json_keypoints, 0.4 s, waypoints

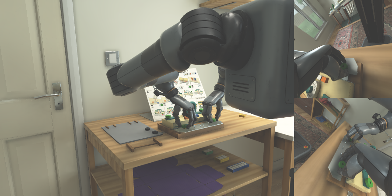R 555 -85 48, 0 -1 -100, -20 98 -1, 23, tips 16 26 123, 25 67 125, 6 66 124, -13 41 59. L 515 83 49, 1 1 -100, 61 79 2, 22, tips 17 -28 123, 25 -67 124, 6 -67 124, -13 -40 59. Base. Camera -394 467 356, 96 -23 -18, -24 -97 -4
{"right": {"points": [554.9, -84.3, 167.8, 559.7, -106.4, 48.0, 551.2, -63.8, 47.6], "thumb": [16.1, 26.5, 123.4], "index": [25.3, 66.9, 125.0], "middle": [5.6, 65.9, 124.3], "ring": [-13.3, 40.9, 59.1]}, "left": {"points": [513.7, 81.2, 168.6, 528.0, 99.5, 49.0, 501.9, 66.1, 48.3], "thumb": [17.2, -27.7, 122.7], "index": [25.3, -66.5, 124.4], "middle": [5.6, -66.7, 123.6], "ring": [-13.2, -40.1, 59.2]}, "base": [0.0, 0.0, 0.000]}

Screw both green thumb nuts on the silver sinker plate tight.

{"right": {"points": [555.4, -83.7, 167.9, 574.9, -95.6, 48.1, 536.5, -73.7, 47.8], "thumb": [16.1, 25.9, 123.4], "index": [25.2, 67.0, 124.9], "middle": [5.6, 66.3, 124.3], "ring": [-13.3, 39.9, 61.1]}, "left": {"points": [513.3, 82.1, 167.8, 510.8, 100.4, 47.8, 517.8, 63.9, 47.8], "thumb": [17.1, -32.6, 122.6], "index": [25.3, -63.6, 124.4], "middle": [5.6, -65.6, 123.8], "ring": [-13.2, -40.1, 64.3]}}
